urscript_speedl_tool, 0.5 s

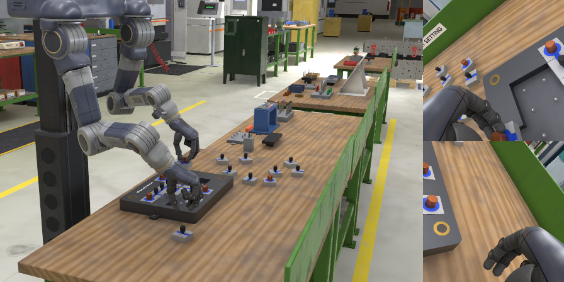R -67 551 1295, 0 100 1, 94 -1 35, 22, tips 15 29 124, 24 65 125, 6 65 126, -10 40 66, -22 39 59. L -82 545 1709, -6 100 4, -98 -7 20, 11, tips 15 -32 124, 24 -58 125, 7 -58 126, -10 -43 56, -22 -41 51. Base. Camera 640, 1 27 96, 100 -2 0

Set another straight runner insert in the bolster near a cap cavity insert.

speedl(in_tool([-0.044, -0.018, 0.036, 0.00, 0.00, 0.22]), a=5) # right
rq_move(198) # right
set_thumb([0.000, 0.000, 0.000]) # right
set_index([0.000, 0.000, 0.000]) # right
set_middle([0.000, 0.000, 0.000]) # right
set_ring([0.000, 0.000, 0.000]) # right
set_little([0.000, 0.000, 0.000]) # right
speedl(in_tool([0.005, -0.002, 0.016, 0.00, 0.01, -0.04]), a=5) # left
rq_move(255) # left
set_thumb([0.000, 0.000, 0.000]) # left
set_index([0.000, 0.000, 0.000]) # left
set_middle([0.000, 0.000, 0.000]) # left
set_ring([0.000, 0.000, 0.000]) # left
set_little([0.000, 0.000, 0.000]) # left
set_base([0.000, 0.000, 0.000])
